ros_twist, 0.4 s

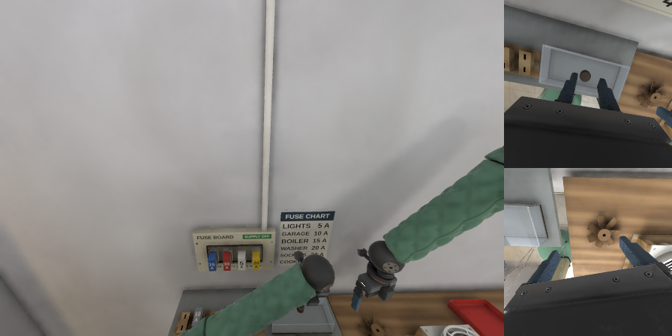R 414 -526 1025, 0 0 -100, 0 -100 0, 110. L 485 -311 1029, 27 -7 -96, -24 -97 0, 38. Camera 152 -33 1667, 90 -25 -35, -27 -96 0

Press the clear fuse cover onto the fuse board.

right_twist: {linear: {x: 0.000, y: -0.001, z: 0.000}, angular: {x: 0.00, y: 0.00, z: 0.00}}
right_gripper: {position: 0.110}
left_twist: {linear: {x: 0.006, y: -0.008, z: -0.010}, angular: {x: 0.03, y: 0.14, z: 0.00}}
left_gripper: {position: 0.038}
